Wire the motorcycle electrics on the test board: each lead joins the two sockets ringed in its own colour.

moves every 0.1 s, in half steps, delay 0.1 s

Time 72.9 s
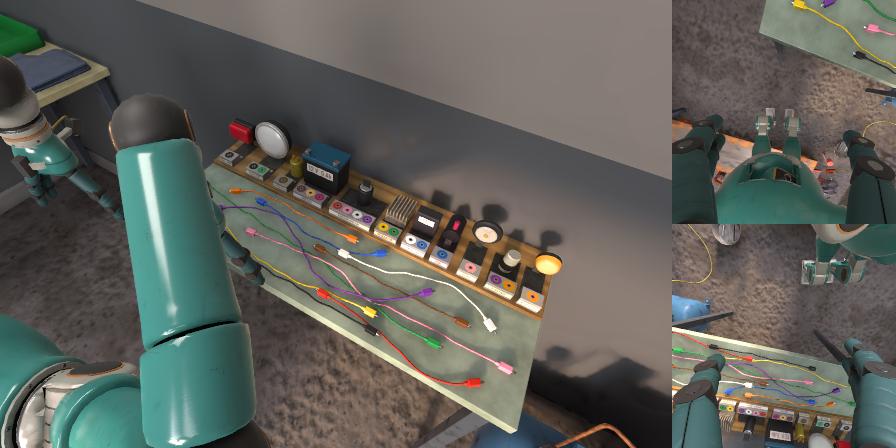C550 R459613323501600501403501525126t500425646i512574647m488574647e481580256 L390622359499600500597501476126t500575645i512426647m488426647e321583376

hold
R500496500e507502504 L500496500
R500488497e521504512 L500486500e506500506
R500476497e527498518 L500474497e509496508
R500464500e523484517 L500464497e509484506
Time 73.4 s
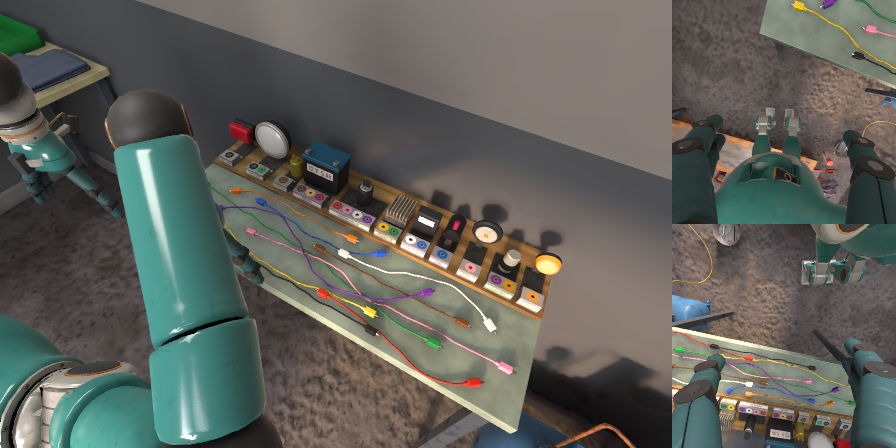C550 R459611323501600501403500525126t500425646i512574647m488574647e483580257 L390620359499600500597501475126t500575645i512426647m488426647e322582376

R500452500501500499500e514472514 L499454499e506472500
R499444499e506462508 L500444500501500499500e507468496
R499450499e501460504 L500448500e507466496
R501456499e501460499 L499456499e504466496
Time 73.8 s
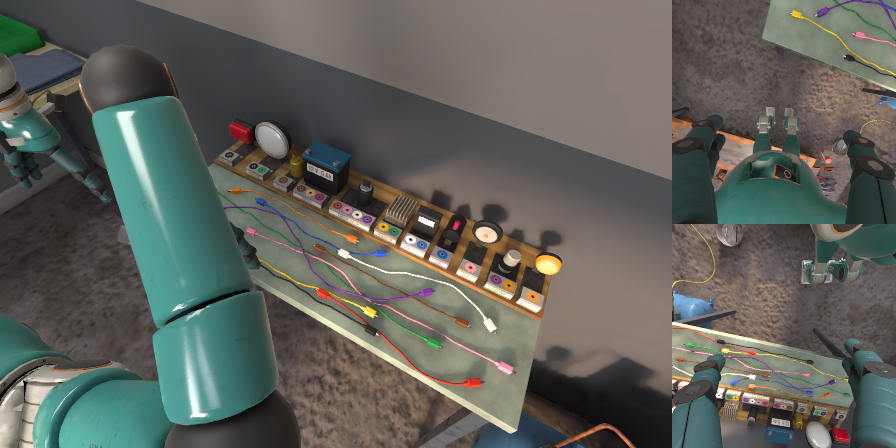C550 R459600322501600502403501525126t500425646i512574647m488574647e486574260 L390609359500600501597500475126t500575645i512426647m488426647e323577376

R501458499e500458497 L500458500501500501500e503464494
R500456500e497456494 L500456500e501460493
R499460499503500500500e498456493 L500460497e500460492
R499460499e496454490 L500460497e497460492
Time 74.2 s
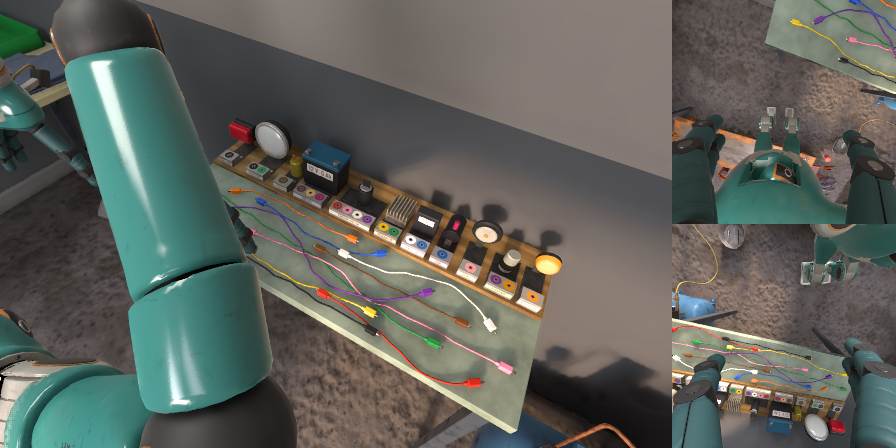C550 R459590322501600502403501525126t500425646i512574647m488574647e486565260 L390599359499600502597501476126t500575645i512426647m488426647e324569375

R499460499e496450490 L501460499501500499500e497460492
R499456499e491446489 L500456500e497458489
R500456500e490444487 L499456499e496456485
R500458500e487442485 L499458499e496456485
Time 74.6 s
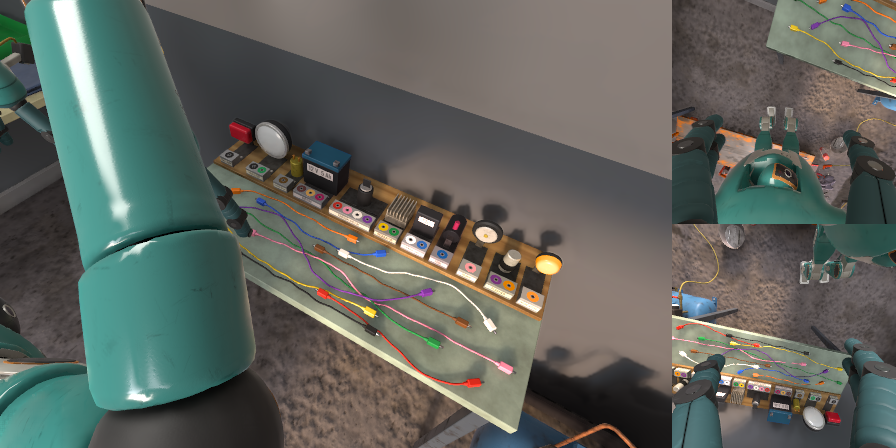C550 R459581322501600503403501525126t500425646i512574647m488574647e485554257 L390590358500600502597501476126t500575645i512426647m488426647e323560372

R499460499e486440483 L500460500e496458482
R500460500e481436482 L500460500e495458479
R501462501e479434482 L501464501e495460476
R501472504e476434485 L501474504e494466475
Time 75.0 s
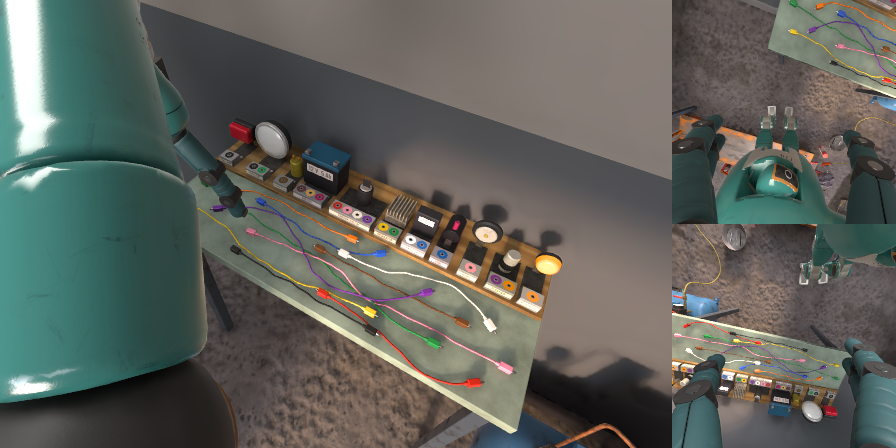C550 R459572322501600502403501525126t500425646i512574647m488574647e481541254 L390581358500600502597501475126t500575645i512426647m488426647e322550368

R502484507499500501500e477444489 L502486507497500500500e495478479
R503500508496500501500e490472502 L502502507496500501500e500498492
R502506507 L502508507
hold
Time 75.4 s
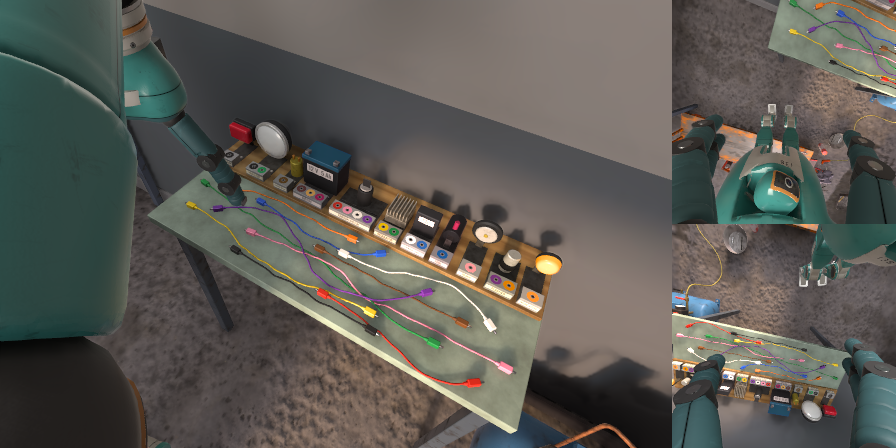C550 R459570323501600500403501525126t500425646i512574647m488574647e477529252 L390579359499600500597501475126t500575645i512426647m488426647e322546364

hold
hold
L499496496
B501499499
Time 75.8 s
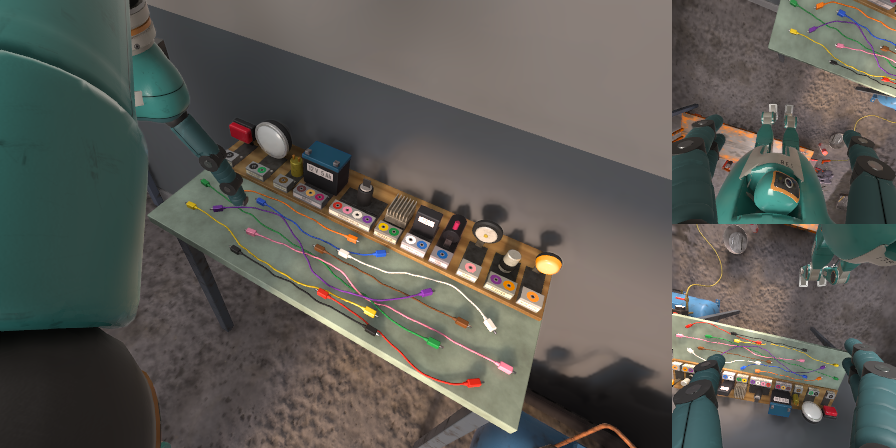C550 R459570323501600500403501525126t500425646i512574647m488574647e477530253 L390579359499600500597501475126t500575645i512426647m488426647e322547365

B502495498
B504491496
R504500499 B506487494
B508484492
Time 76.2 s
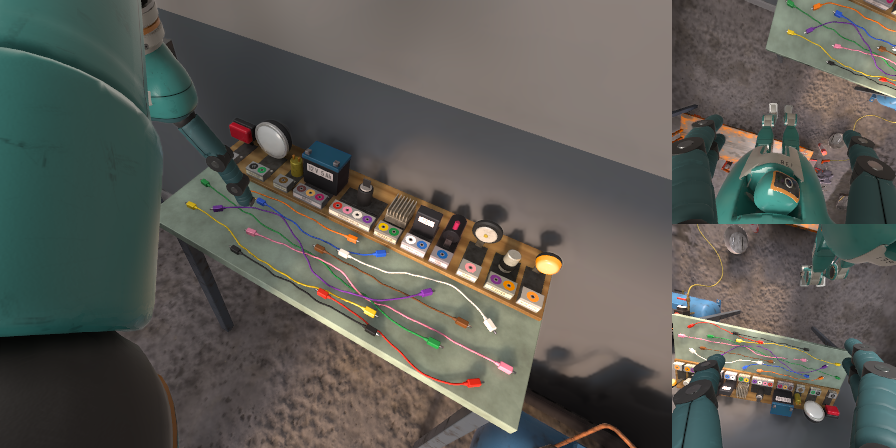C550 R462570323501600500403501526126t500425646i512574647m488574647e479530252 L394579360499600500597501475126t500575645i512426647m488426647e324547365

B509480491
B511477489
B512473487
B513471486
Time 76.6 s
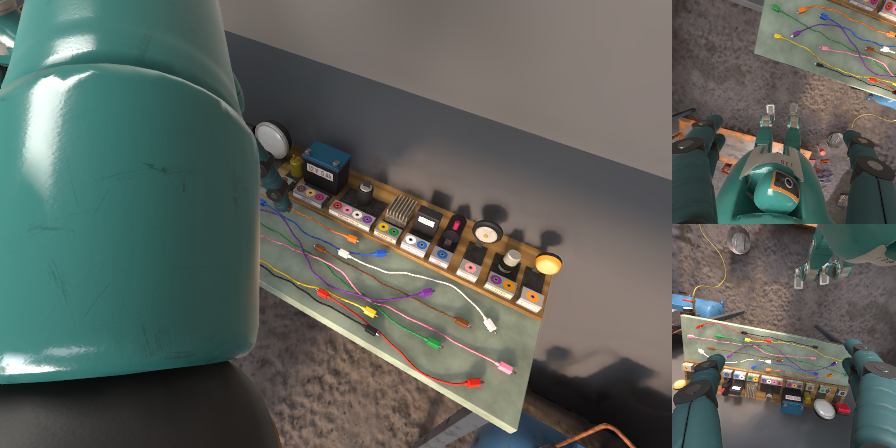C550 R473570321501600500404501529126t500425646i512574647m488574647e487530251 L406579360499600500596501472126t500575645i512426647m488426647e336546368

B515468485
B516466484
B516464483
B517463483
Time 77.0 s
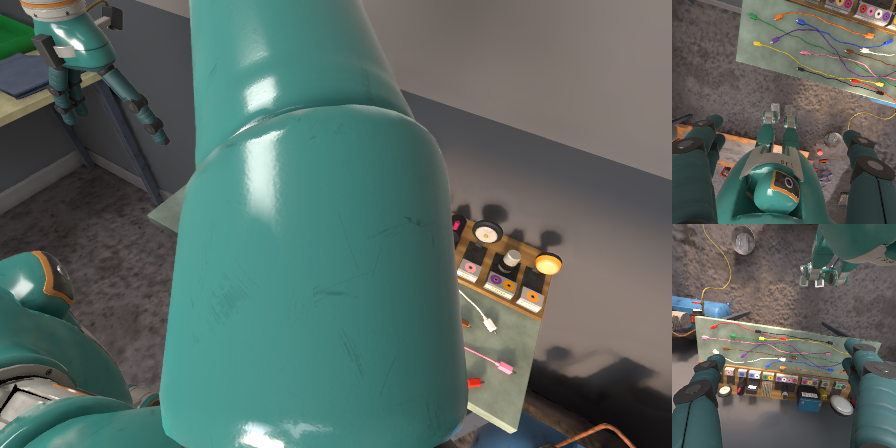C550 R491570319501600500406501533126t500425646i512574647m488574647e501530248 L426579361499600500594501467126t500575645i512426647m488426647e355546372

B517463482
B517462482
B518461482
B518461482
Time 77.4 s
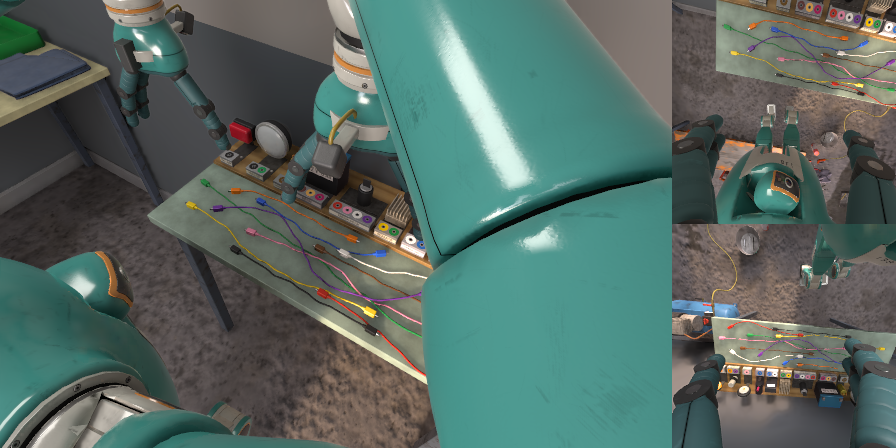C550 R512570315501600500408501538126t500425646i512574647m488574647e518530243 L449579360499600500593501462126t500575645i512426647m488426647e379546375

B517462482
B517464483
B516465484
B515466484
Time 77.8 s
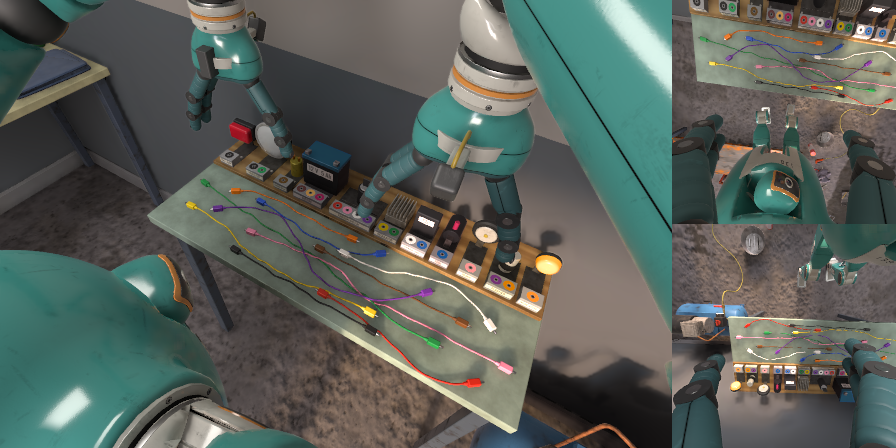C550 R532570310501600500410501543126t500425646i512574647m488574647e534530238 L471579358499600500590501457126t500575645i512426647m488426647e402546377

B514469485
B513472486
B512474488
B511478490
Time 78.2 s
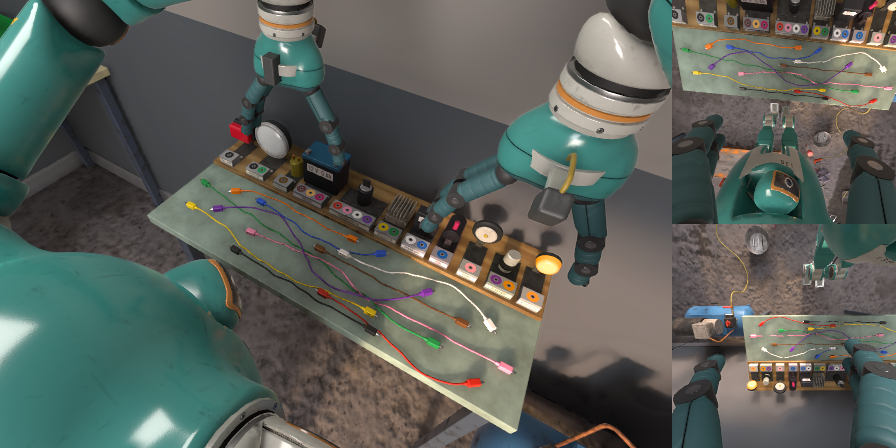C550 R548570304501600500412500547126t500425646i512574647m488574647e547530233 L490579356499600501588501453126t500575645i512426647m488426647e422546377

B509481491
B507484492
B505488494
B504493496
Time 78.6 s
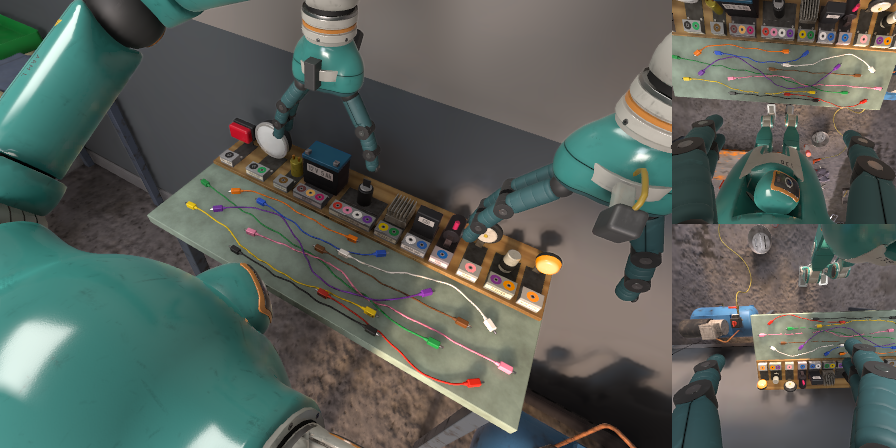C550 R557570301501600500413500549126t500425646i512574647m488574647e555530229 L500579354499600501587501451126t500575645i512426647m488426647e434546377

B502496498
hold
hold
hold
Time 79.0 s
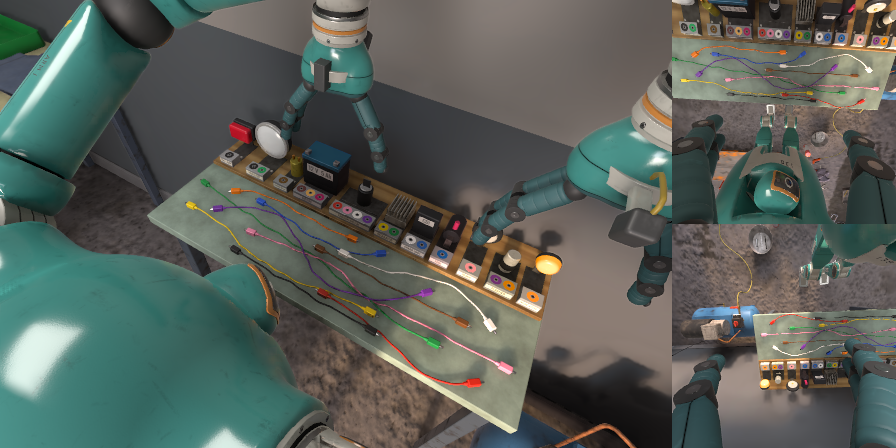C550 R559570301501600500413501550126t500425646i512574647m488574647e557530228 L502579354499600501587501451126t500575645i512426647m488426647e438546377

L500500500
hold
hold
hold
